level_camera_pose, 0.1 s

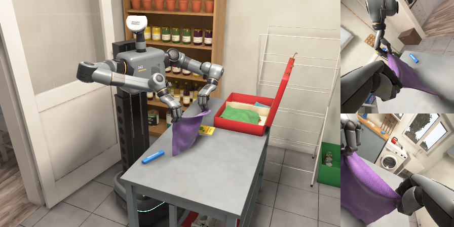R 16 703 1368, 5 100 -6, 71 -8 -70, 0, tips 16 43 121, 25 59 124, 6 59 124, -13 53 121. L 182 705 1511, 5 99 -16, 71 8 70, 0, tips 14 -46 120, 24 -50 123, 6 -58 125, -13 -49 121. Base. Camera 1748, -1 44 90, 100 2 0
R504676592505600494571492430000t500500500i500500500m500500500r500500500 L545676628505599484571508570000t500500500i500500500m500500500r500500500 B500500500

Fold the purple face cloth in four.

R506680590505600494571492430000t505523489i499482493m500492496 L547681626507598483571507570000t506480490i499513493m500510495
